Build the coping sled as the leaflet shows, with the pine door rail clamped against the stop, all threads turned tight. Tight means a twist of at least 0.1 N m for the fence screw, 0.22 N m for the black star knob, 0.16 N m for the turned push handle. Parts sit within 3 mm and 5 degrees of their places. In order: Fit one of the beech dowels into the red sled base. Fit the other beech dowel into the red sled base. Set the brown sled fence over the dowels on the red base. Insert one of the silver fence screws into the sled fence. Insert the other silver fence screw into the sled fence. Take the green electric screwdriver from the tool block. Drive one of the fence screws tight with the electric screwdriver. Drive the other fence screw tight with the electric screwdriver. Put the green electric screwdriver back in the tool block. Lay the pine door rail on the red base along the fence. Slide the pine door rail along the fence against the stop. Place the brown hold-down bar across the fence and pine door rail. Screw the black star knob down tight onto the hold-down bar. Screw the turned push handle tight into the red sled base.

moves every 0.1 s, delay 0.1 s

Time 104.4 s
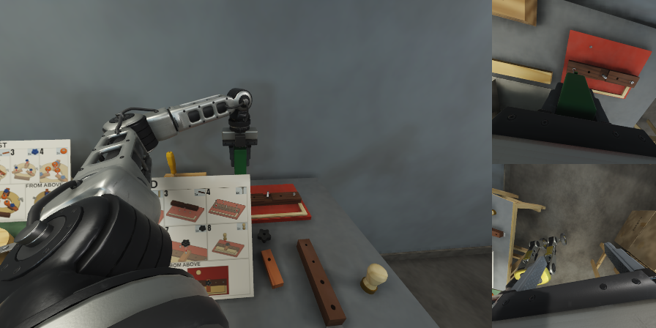C528 R616515181500600500562500421110e560484142 L493574378500600500600500507042e434533340 E552529

L500505500
hold
hold
L500505500
hold
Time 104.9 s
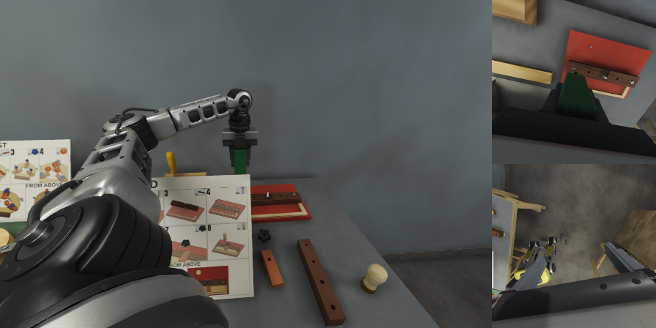C528 R616515181500600500561500421110e560484142 L493574378500600500600500507042e434533340 E552529

hold
hold
L500505500
hold
hold
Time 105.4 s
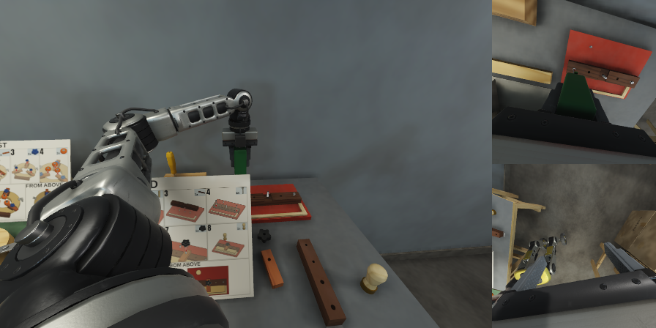C528 R616515181500600500562500421110e560484142 L493574378500600500600500508042e434533340 E552529

hold
hold
hold
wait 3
L500503500500501500500
L500500500500499500500
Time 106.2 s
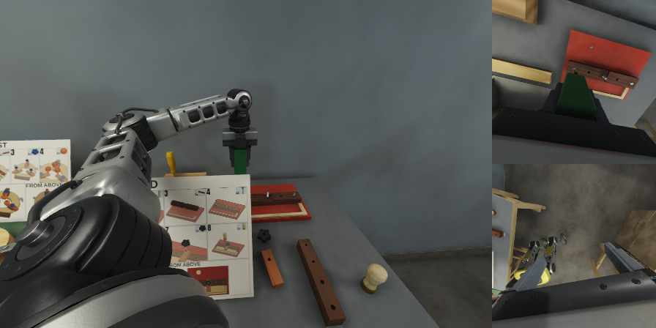C528 R616515181500600500562500421110e560484142 L493574378500600499600500509042e434533340 E552529

L500498500500498500500
L500496500
L500492500
L500491500
L500494500
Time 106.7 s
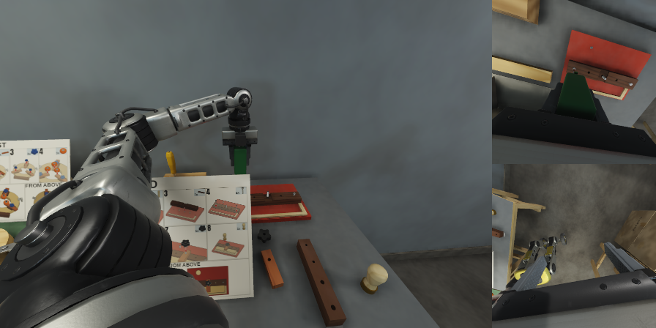C528 R616515181500600500562500421110e560484142 L493573378500600499599500511042e434532340 E552529

hold
hold
L503487499
L508476500
L522473502
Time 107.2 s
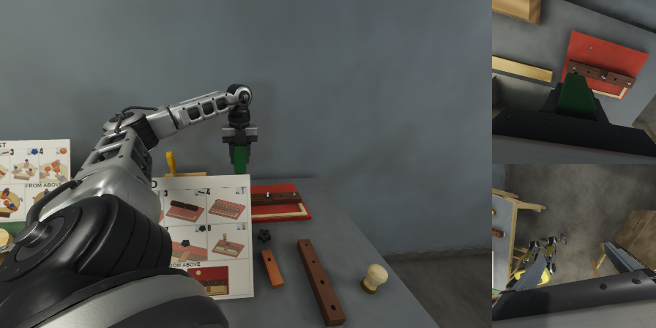C528 R616515181500600500562500421110e560484142 L493570378500600499599500511042e435532340 E552529

L537479503e533481509
L547488503e540482509
L550495504e545485508
L551499504e546489505
L551500504e548490502
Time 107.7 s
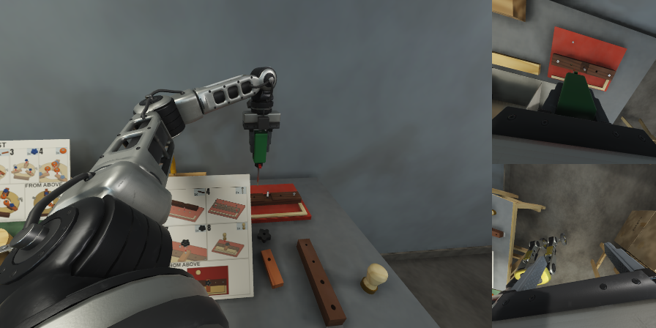C528 R616515181500600500562500421110e560484142 L513561379500600499599501511042e453523345 E552529

L551500504
L551500504
L549506504
L544513503500500499500
L529520503
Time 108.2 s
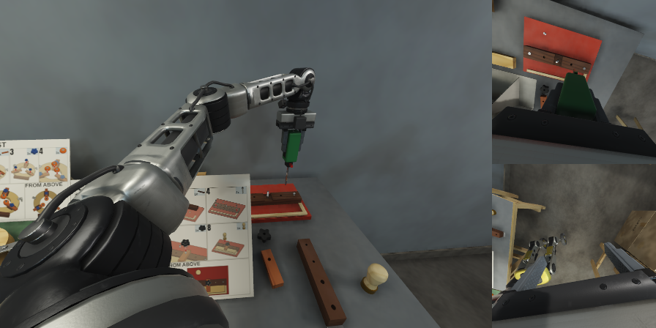C528 R616515181500600500562500421110e560483142 L540562381500600499599501511042e481520343 E552529

L513522502
L502515501
L499505501
hold
hold
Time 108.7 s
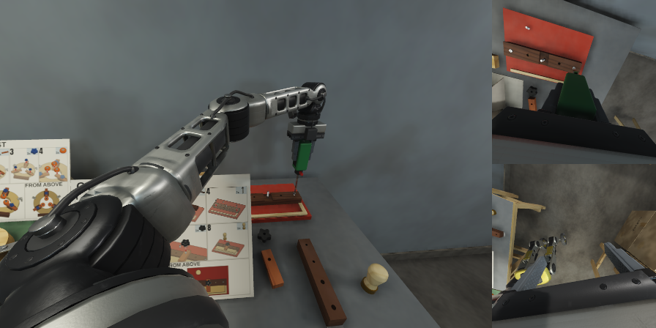C528 R616515181500600500562500421110e560483142 L548570382500600499599500511042e489524342 E552529

L500501500501500500500
L500504500502500500500
L499505500
L499504500
L499505500
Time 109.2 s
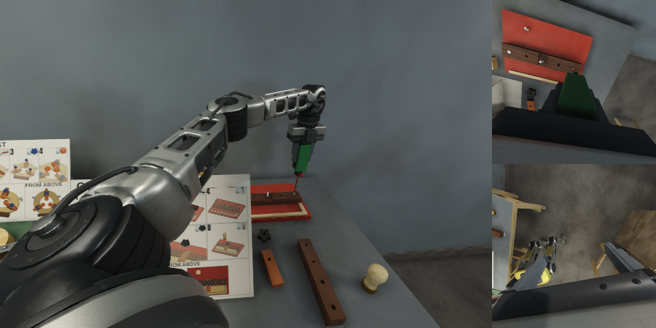C528 R616515181500600500562500421110e560483142 L548572382500600501599500511042e488524342 E552529

L500507500
L500508501
L500509501
hold
hold
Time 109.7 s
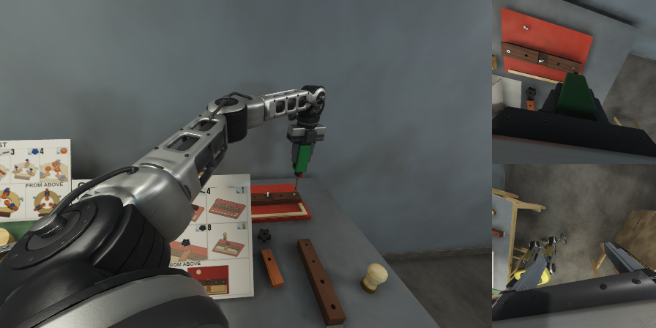C528 R616515181500600500561500421110e560484143 L548572382501600500599499511042e488525343 E552529

L500509503
hold
hold
L500509501
hold
